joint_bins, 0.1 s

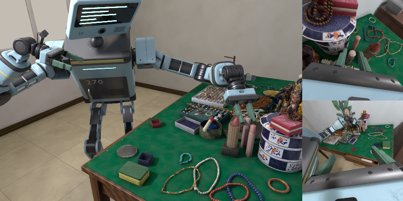R joints 104 42 -30 131 -78 65 4, 414 -56 318, 12 92 -37, 99 -14 -3, 110. L joints 63 71 -6 87 -111 59 2, 624 604 121, 77 4 -64, 4 -100 0, 34. Torso joints 226. Camera 1335 219 532, -92 4 -40, 6 100 -4

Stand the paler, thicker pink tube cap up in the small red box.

128 128 128 128 128 128 128 255 128 128 128 128 128 128 128 79 128
